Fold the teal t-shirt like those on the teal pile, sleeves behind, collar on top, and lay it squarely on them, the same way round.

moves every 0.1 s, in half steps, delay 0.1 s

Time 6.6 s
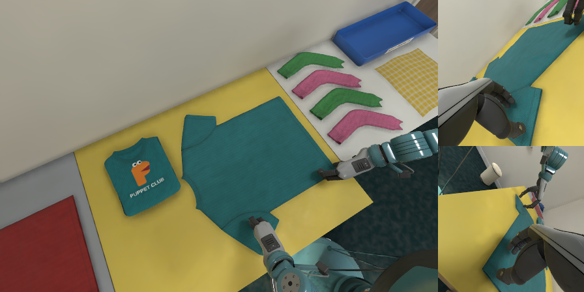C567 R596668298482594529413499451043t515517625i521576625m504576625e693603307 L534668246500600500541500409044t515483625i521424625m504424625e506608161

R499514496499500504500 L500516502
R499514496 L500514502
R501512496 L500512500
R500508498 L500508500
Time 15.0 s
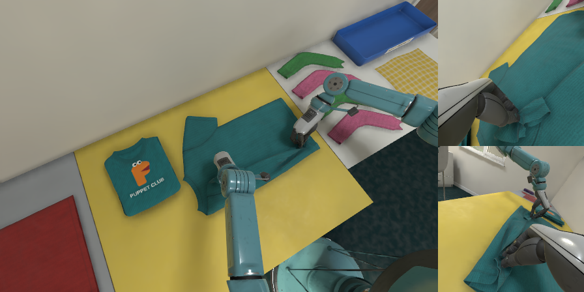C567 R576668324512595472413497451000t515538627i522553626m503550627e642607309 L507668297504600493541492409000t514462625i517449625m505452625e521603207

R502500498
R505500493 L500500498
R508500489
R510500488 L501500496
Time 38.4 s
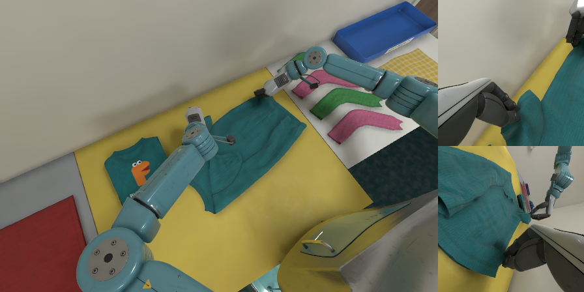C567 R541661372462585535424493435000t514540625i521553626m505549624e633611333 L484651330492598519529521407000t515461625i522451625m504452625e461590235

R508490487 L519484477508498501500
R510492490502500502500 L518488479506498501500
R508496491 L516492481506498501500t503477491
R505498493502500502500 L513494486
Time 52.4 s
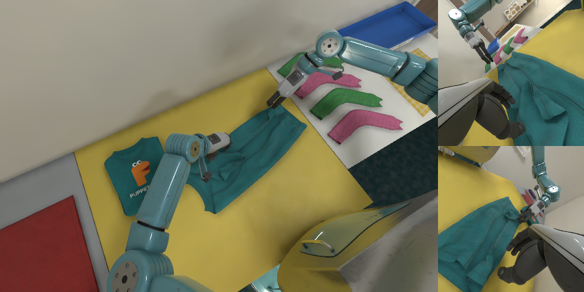C567 R554650355490599512424500435037t515521624i521573626m504573625e639601337 L501663311500600500425500433042t515482624i521424626m504425625e465611228

R501500484 L508518491
R501500484 L508518491
R499500484 L508516491
R499500482498498498500 L508512489
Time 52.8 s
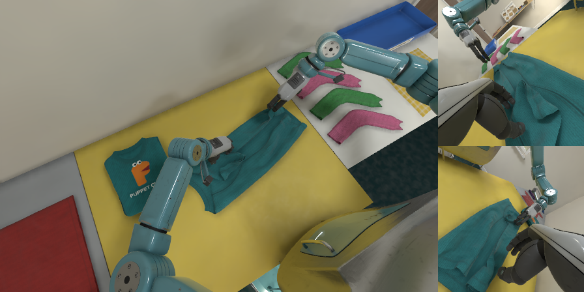C567 R554650351490599512424500435037t515521624i521573626m504573625e640602337 L503667309500600500425500434042t515482624i521424626m504425625e465612227

R501500482 L510506488
R501500482 L513502486
R501502482 L515502485
R501500482498500500500 L516502481
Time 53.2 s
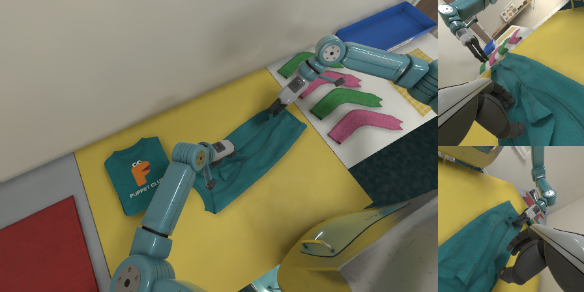C567 R554650347491599511424500435037t515521624i521573626m504573625e641602336 L506668306500600500425500434042t515482624i521424626m504425625e465613224

R501500482 L519500477
R500498480 L521500475
R500500480 L523500476
R501500482498500500500 L521500475
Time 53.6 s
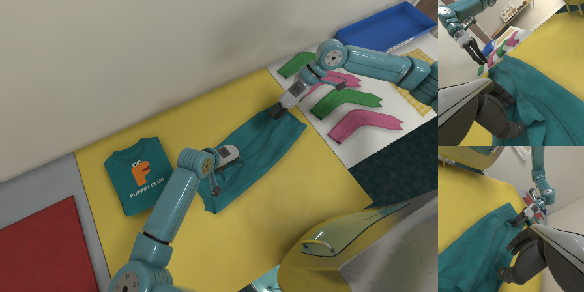C567 R554650343491599511424500435037t515521624i521573626m504573625e643603336 L510668301500600500425500434042t515482624i521424626m504425625e464613221

R501500482 L521500475
R502500480 L521500477
R502500480498500498500 L521500477
R502500480 L521502477
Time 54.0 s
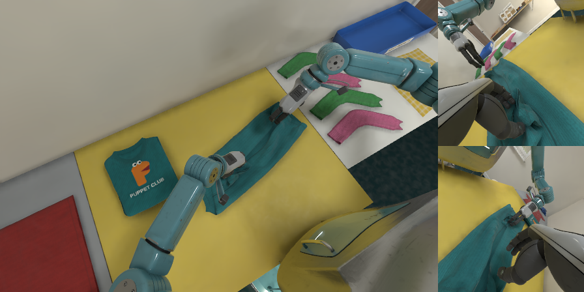C567 R555650339492599510424500435037t515521624i521573626m504573625e644603336 L514668296500600500425500434042t515482624i521424626m504425625e464613218

R500500480 L520502479
R499500482 L520500479
R499500482e504494501 L518500479
R501500482498498500500 L516500479
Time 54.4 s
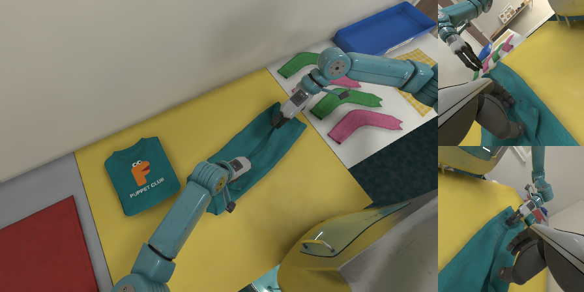C567 R555650335492599509424500435037t515521624i521573626m504573625e645603336 L518668292500600500425500434042t515482624i521424626m504425625e464614216

R502500480 L516500479
R501500482 L514498478
R501500482 L512496478
R501500482498500498500 L510490478
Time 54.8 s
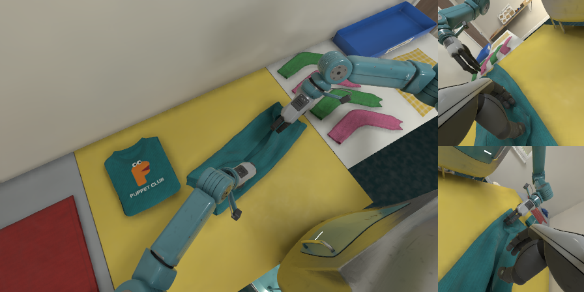C567 R555650331492599509425500434037t515521624i521573626m504573625e645603336 L521668288500600500425500434042t515482624i521424626m504425625e463614213

R501500484 L510486478
R499500484 L508482481
R499500484 L503482484
R501500484 L500482490
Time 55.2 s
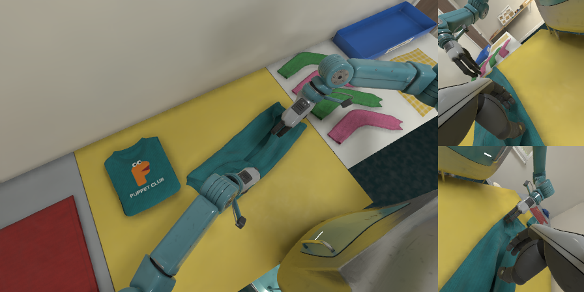C567 R555650327493599508425500434037t515521624i521573626m504573625e645603336 L523664283500600500425500434042t515482624i521424626m504425625e462612210

R501500486 L496480497
R501500486498500500500 L489480502
R501500486 L486482501
R501500486 L483482503
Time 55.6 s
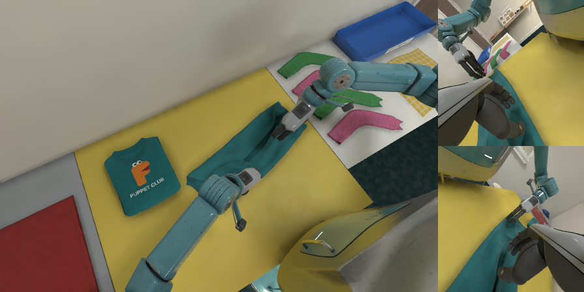C567 R555650324493600507425500434037t515521624i521573626m504573625e646603335 L521660282500600500425500434042t515482624i521424626m504425625e461610209

R502500488 L483482505
R502500490 L480482508
R500500490 L478482508
R500500490 L478482508
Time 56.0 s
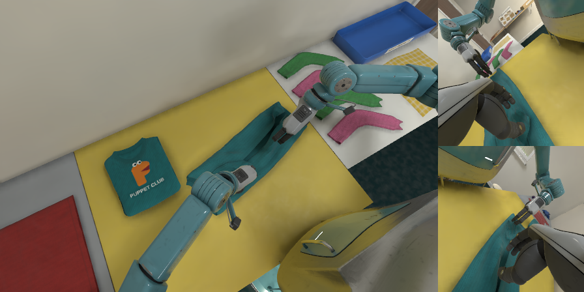C567 R556650322493600507425500434037t515521624i521573626m504573625e646603335 L518657284500600500425500434042t515482624i521424626m504425625e460607209

R500500490498500498500 L478484508
R501500492 L480486510
R499498494 L482488511
R501500494 L484490509
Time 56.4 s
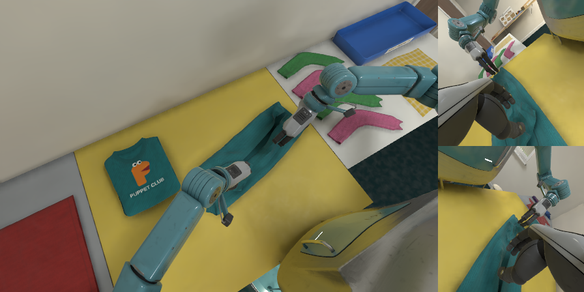C567 R556650320494600506425500434037t515521624i521573626m504573625e646604335 L513654286500600500425500434042t515482624i521424626m504425625e459605209

R501500496 L487490506
R500500498
L498498502
hold
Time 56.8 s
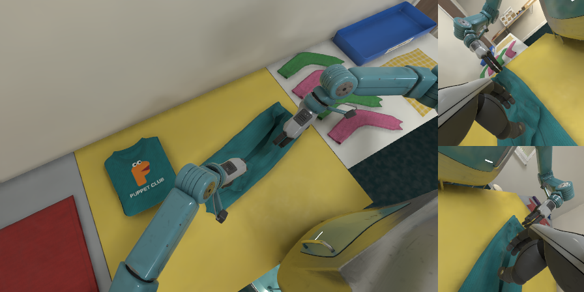C567 R556649319494600507425500434037t515521624i521573626m504573625e646604335 L511652287500600500425500434042t515482624i521424626m504425625e459605209

hold
R493500493t500497500i500503500m500503500 L501502504t500503500i500498500m500497500
R487502483502500502500t500491500i500508500m500509500 L502502511t500508500i500492500m500492500
R480504476504500503500t500486500i500513500m500514500 L501502514t500513500i500487500m500487500e499498516
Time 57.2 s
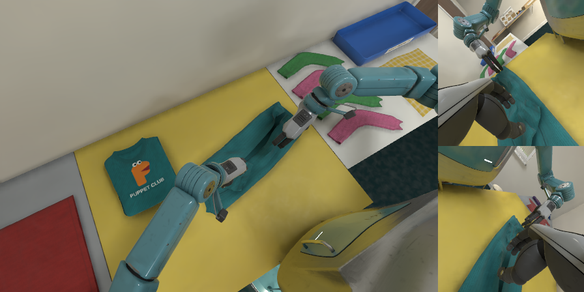C567 R554650318494600507425500434044t515518624i521576626m504576625e645604335 L511652288500600500425500434048t515485624i521422626m504421625e459605210

R475504471504500503500t500483500i500516500m500516500 L503502517t500516500i500483500m500484500
R470504466503500505500t500482500i500517500m500517500 L502502521t500518500i500483500m500483500
R469504462503498505500t500482500i500517499m500517500 L504504523t500518499i500484499m500482500
R467506459505498505500t501486499i500513499m500514500e468506498 L504506523500500502500i500490498
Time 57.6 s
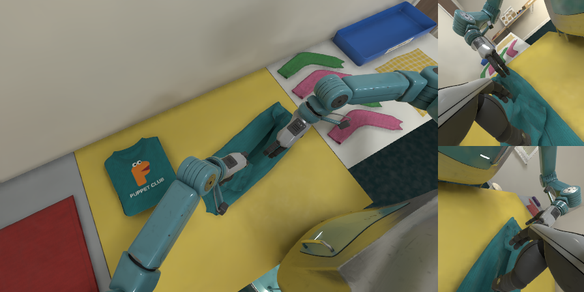C567 R548651311491599510425500434087t515496624i521598626m504598626e639606335 L512653292500600500425500434092t515507624i521399626m504400626e460606214

R463508458505500505500i500508499e464506497 L503506525i500495499
R461510456505500507500 L503506527
R462512454505500507500 L503508527i500499500
R462512454505500507500 L503510527
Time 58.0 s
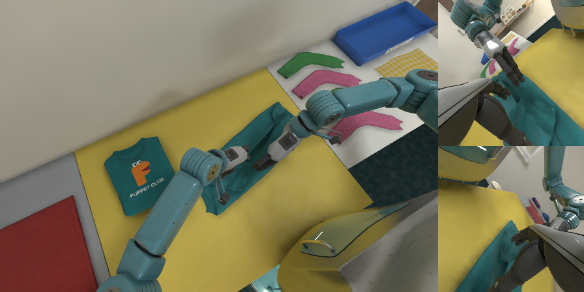C567 R539653301487598514425499434096t516488623i521606624m504606625e631609334 L513654298499600499425499434096t515512623i521394624m504394625e461607220

R463512457507500507500 L503510525
R465514461507500507500 L504512523
R468516464507500505500 L502512523500500502500
R469518468507500505500 L502512521
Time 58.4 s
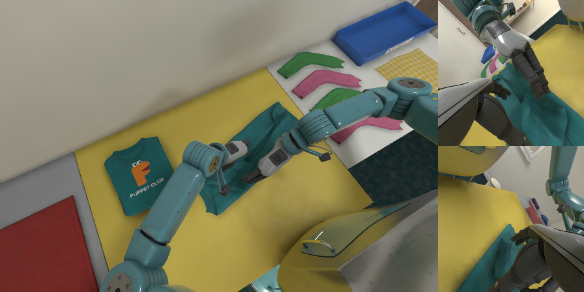C567 R532656293483597518425499434096t516488623i521606624m504606625e623613331 L513657303499600499425499434096t515512623i521394624m504394625e463609225

R473518471507500507500 L503514519
R476518475507500507500 L503514515
R479518480507500507500 L502514513
R483518485505500507500 L502514509
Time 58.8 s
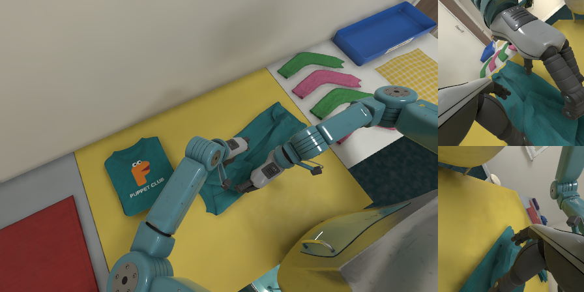C567 R526660288477595524425499434096t516488623i521606624m504606625e618617327 L514660306499600499425498434096t515512623i521394624m504394625e465611228

R486520489503500505500 L501516506
R487520492 L501516504
R489520494 L501518504
R491520494 L499518504498500500500
